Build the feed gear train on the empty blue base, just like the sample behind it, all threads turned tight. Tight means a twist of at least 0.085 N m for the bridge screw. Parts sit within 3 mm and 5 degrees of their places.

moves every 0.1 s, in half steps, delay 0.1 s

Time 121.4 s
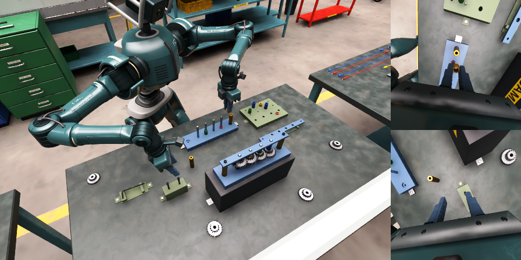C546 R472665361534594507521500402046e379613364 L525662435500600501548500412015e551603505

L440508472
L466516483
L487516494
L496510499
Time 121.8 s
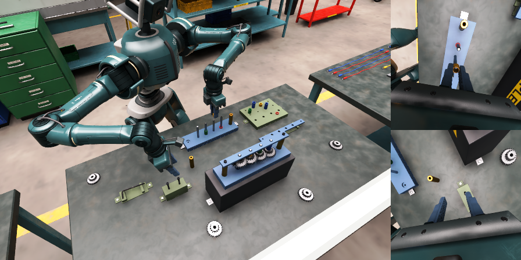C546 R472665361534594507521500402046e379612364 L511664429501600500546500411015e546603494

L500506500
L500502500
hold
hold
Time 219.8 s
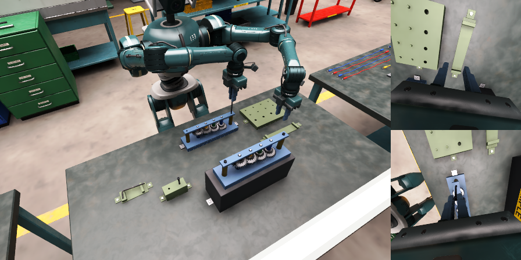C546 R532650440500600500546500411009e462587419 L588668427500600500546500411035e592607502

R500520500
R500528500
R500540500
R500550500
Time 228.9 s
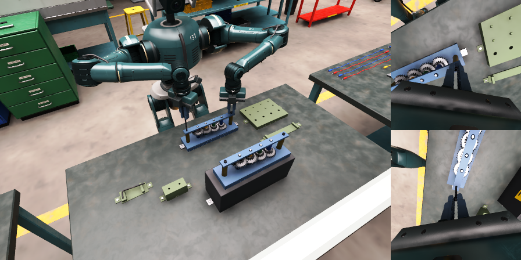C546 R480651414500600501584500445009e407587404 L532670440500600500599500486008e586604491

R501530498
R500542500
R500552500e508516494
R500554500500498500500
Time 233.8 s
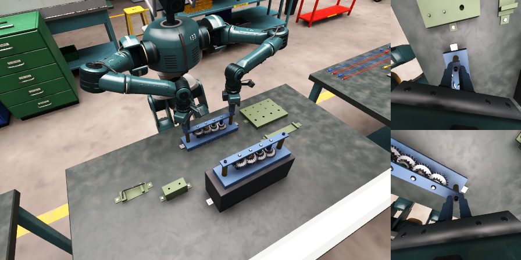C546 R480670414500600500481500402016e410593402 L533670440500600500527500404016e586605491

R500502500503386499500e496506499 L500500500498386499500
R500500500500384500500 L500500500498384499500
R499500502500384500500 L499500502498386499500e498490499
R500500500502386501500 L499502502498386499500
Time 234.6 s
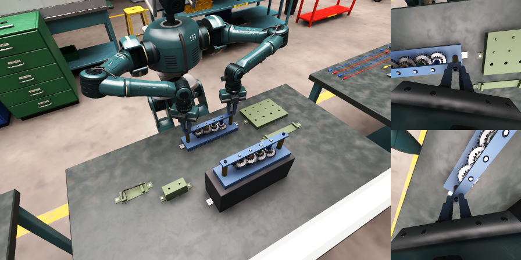C546 R480670414500600500598500480016e409597402 L533670440500600500596500526016e586604491

R502500501500384500500 L500500500498386499500
R500502500500386500500 L500500500498386499500e498492499
R498500499500386500500 L500500500498384499500
R500500500502386501500e498500499 L500500500498386499500
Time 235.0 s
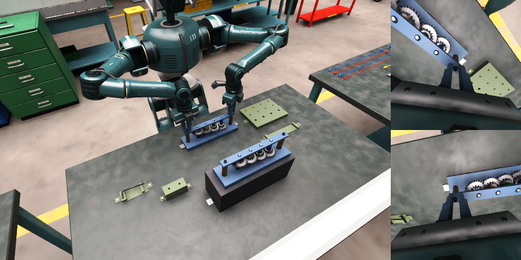C546 R480670414500600500574500567016e409598401 L533670440500600500536500593016e586603491

R502500501502384501500 L500500500500384500500
R502500501500392500500 L500500500500392500500
R500504500500432500500 L500504500500432500500e497496497
R498508499500474500500 L500508500500474500500
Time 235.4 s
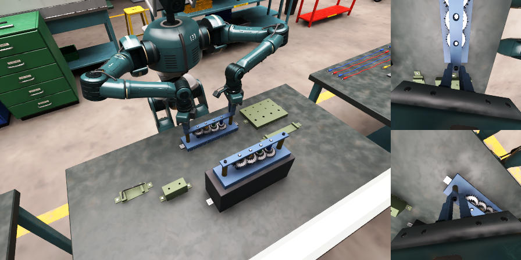C546 R480670414500600500512500599016e409599401 L533670440500600500466500594016e586603491

hold
L500506500
hold
hold
R498502499502500501485 L500502500500502500484
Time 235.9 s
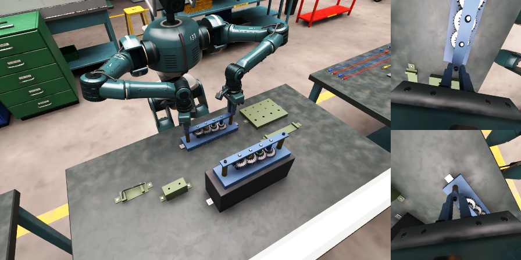C546 R480670414500600500500500600016e408600401 L533670440500600500455500589016e586602491

R497498497502508501500 L500498500500508500500
R497498501499548502500 L500498500501546498500
R497498501499590502500e504490501 L500498500501588498500
R497498501499612502500 L500498500502612501500
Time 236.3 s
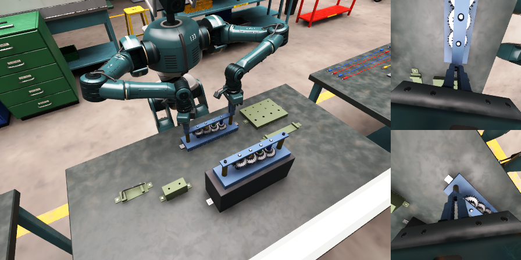C546 R480670413500600500531500595009e408599401 L533670440500600500486500599009e586602491

R497498501499616502500 L500498500502616501500
R497498501499616502500e499488502 L499498502502614501500
R497498501500618500500 L499498502502614501500
R497498501500618500500 L499498502502614501500e500500500
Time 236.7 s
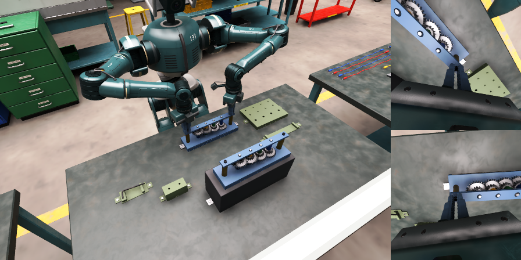C546 R480670413500600500591500541009e409597402 L533670440500600500563500577008e586604491

R497498501499618502500 L499498502502616501500
R499498502499616502500 L499498502503614499500
R499498502497616501500e506488502 L499498502503614499500
R499498502497614501500 L499498502502616501500
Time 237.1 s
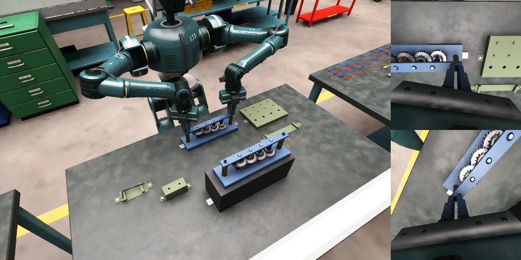C546 R480670413500600500591500459009e409596402 L532670440500600500600500505008e586605491

R499498502500614500500 L501498503502616501500
R499498502500614500500e503488503 L501498503503614499500e500498500
R499498502499616502500 L501498503503616499500
R500498500499614502500 L501498503502614501500
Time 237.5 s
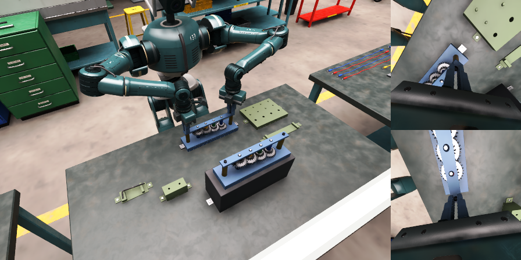C546 R480670413500600500531500405009e409594402 L532670440500600499570500429008e586605491

R500498500499614502500 L501498503503614499500
R500498500499616502500e505486504 L502498501503614499500e501498498
R500498500499616502500 L502498501503616499500
R500498500497614501500 L502498501502616501500
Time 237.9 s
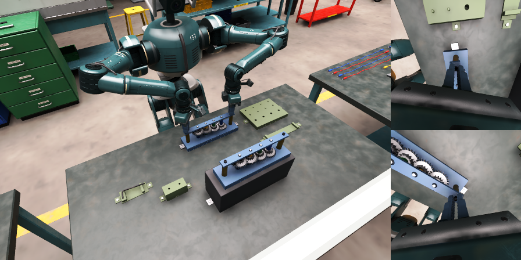C546 R480670414500600501451501413009e410592403 L532670440500600500494500400008e586606491

R500498500497614501500e503486503 L502498501502614501500
R500498500498616499500 L502498501502614501500
R499498497498614499500e504484506 L502498501500614500500e500496500
R499498497499614502500 L503498499500616500500
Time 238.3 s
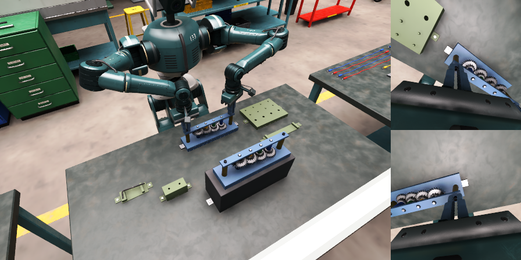C546 R480670414501600500403501478009e411589403 L532670440499600499423499437008e587607491

R499498497499616502500 L503498499503616499500
R499498497497616501500 L503498499503616499500
R499498497497616501500e506480506 L501498498501614498500
R497498497499614502500 L501498498500614500500
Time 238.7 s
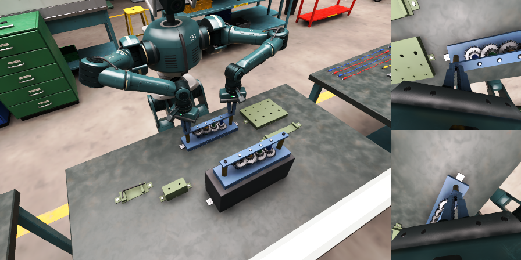C546 R480670414501600500418501557009e412587404 L532670440500600500401500515008e587607491

R497498497499608502510 L500498500502608501510
R497498497499570502507 L500498500501568498507e500494500
L500498500500526500500
L500500500
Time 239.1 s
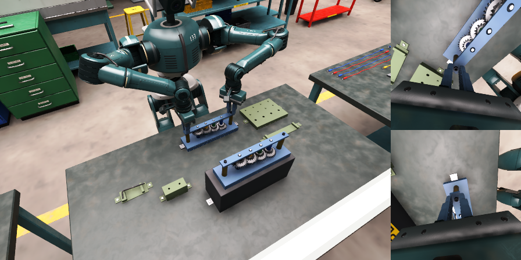C546 R480670413500600500457500590016e412585405 L532670440500600499421500562015e587607491

R499500502500492500500 L500502500500492500500
R499500502500454500500 L500500500500454500500
R500500500500412500500e501510496 L500500500500412500500
R500500500502388501500 L500500500498388499500
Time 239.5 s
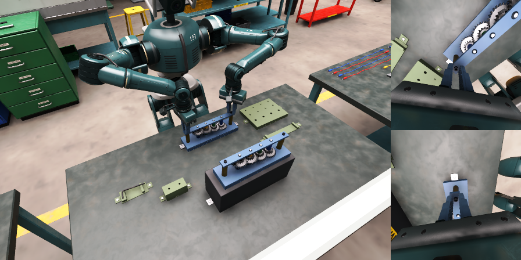C546 R480670414500600500431500572016e412586405 L533670440500600500406500534015e587607491

R500500500502386501500 L500502500498386499500
R500502500500386500500e495512496 L498500499500386500500e499494497
R500500500501384498500 L500500500500384500500
R500500500502384501500 L500500500498386499500
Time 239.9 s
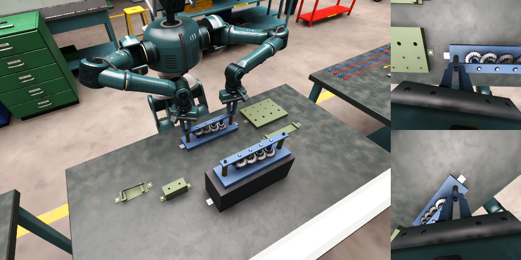C546 R480670413500600500400500497016e411589404 L532670440500600500412500453015e587606491

R500500500502384501500e497510497 L500500500498384499500
R502500501501386498500 L500498500498384499500
R501500503501386498500 L500498500498386499500e497494497
R499500502500384500500 L500500500498386499500
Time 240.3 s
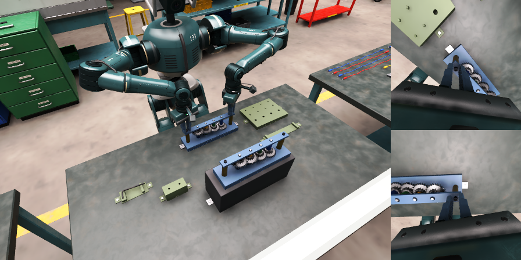C546 R480670414500600500435500424016e410591403 L532670440500600499476500403015e587606491

R500500500500384500500 L500500500498386499500
R500500500502386501500 L500500500500384500500e500496500
R500500500502386501500e496504499 L500500500498384499500
R501500498503384499500 L500500500498384499500
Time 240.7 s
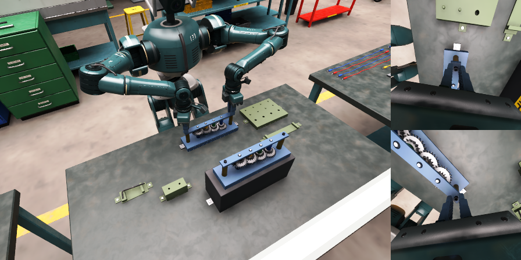C546 R480670414500600500513500401016e410593402 L532670440500600500556500417015e586605491

R500500500501384498500 L499500502498386499500
R500500500500386500500 L500500500498386499500e500496500
R500500500500386500500 L500500500498384499500
R500500500502384501500 L500500500498384499500
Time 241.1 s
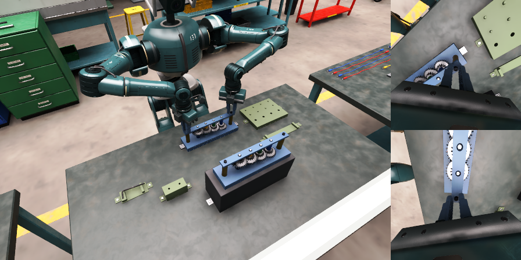C546 R480670413500600500582500443016e409596402 L532670440501600500599499485015e586604491

R500500500502384501500e498504499 L500500500500384500500e500494500
R500500500500386500500 L500500500498386499500
R500500500501386498500 L500500500498386499500
R500500500502386501500 L500500500498386499500
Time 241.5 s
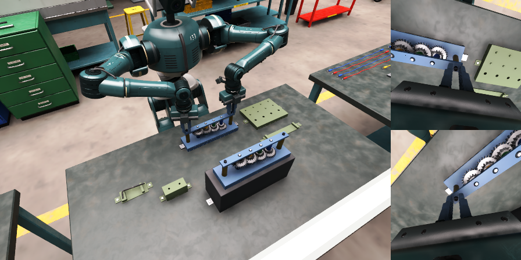C546 R480670414500600500597500523016e408597401 L532670440500600500577500564015e586604491

R500500500500386500500e500502500 L500500500498386499500e500492500
R502500501500384500500 L500500500498384499500
R500500500502384501500 L500500500498384499500
R500500500502386501500 L500500500500386500500e498494499
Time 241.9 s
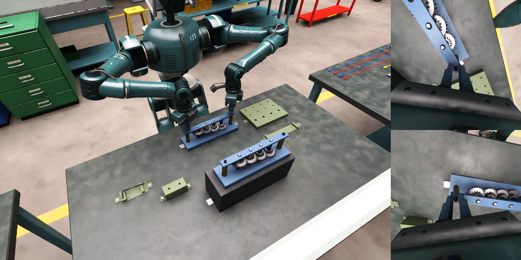C546 R480670414500600500548500588016e408599401 L532670440500600500504500600015e586603491

R500500500501394498500e496502501 L500500500500394500500
R500500500501430498500 L500500500500430500500
R500500500500472500500
L500500500500496500500
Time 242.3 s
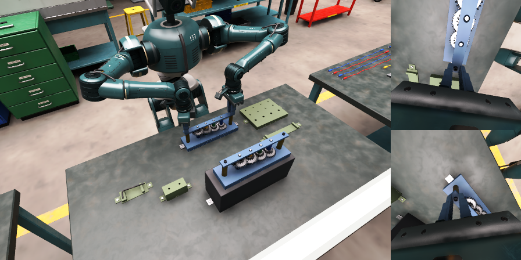C546 R480670413500600500499500600016e408599401 L532670440500600500455500589015e586602491

hold
L500500500
R500500500500500500485 L500500500500500500485
hold
hold
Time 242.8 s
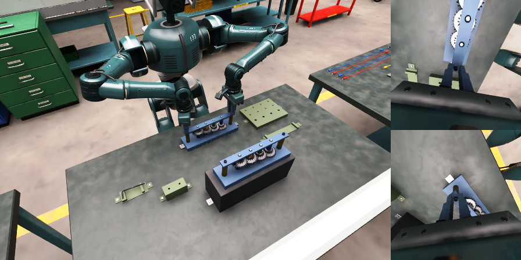C546 R480670413500600500499500600009e408599401 L532670440500600500455500589009e586602491

hold
R500500500500508500500 L500500500500508500500
R500500500500548500500 L500500500500546500500
R500500500500590500500 L500500500500588500500
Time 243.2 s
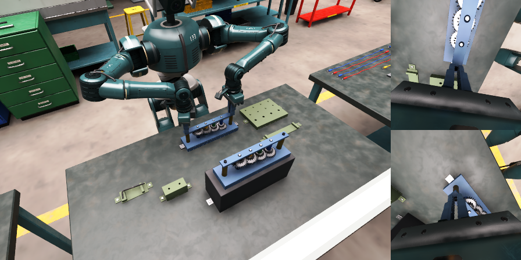C546 R480670413500600500512500599009e408599401 L532670440500600500467500594009e586602491

R500500500500610500500e504492501 L500500500502610501500
R500500500499614502500 L500500500502616501500
R500500500499616502500 L500500500502616501500
R500500500497616501500 L500500500502616501500
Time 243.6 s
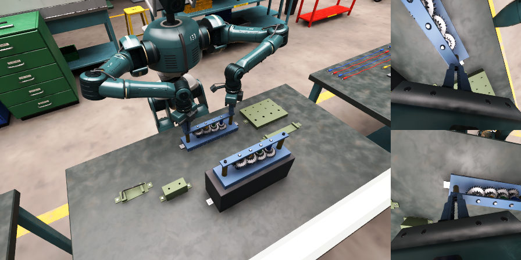C546 R480670413500600500581500559009e409598401 L532670440500600500546500589009e586604491

R500498500498614499500e501488503 L500500500502614501500e500498500
R500498500498614499500 L500500500502614501500
R500498500500614500500 L500500500502614501500
R498498499500614500500e501490503 L500500500502614501500
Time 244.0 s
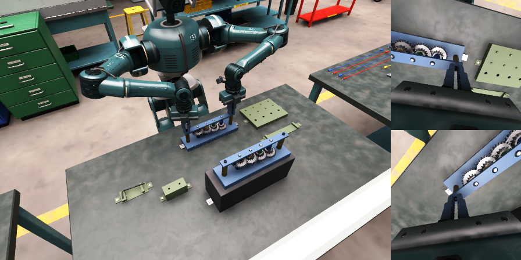C546 R480670413500600500598500480009e409597402 L532670440500600500597500526009e586604491

R498498499499616502500 L502500501502616501500
R498498499497616501500 L502500501502616501500
R498498499497616501500 L502500501502616501500
R498498499499614502500e503486503 L502498501502614501500e499498502
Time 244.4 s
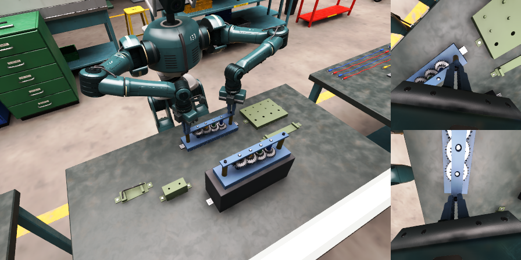C546 R480670413500600500551500414009e409595402 L532670440500600500583500445009e586605491

R498498499499614502500 L502498501502614501500
R498498499499614502500 L502498501502614501500
R498498499497616501500 L502498501502614501500
R498498499497616501500e503484503 L502498501502616501500e500498500
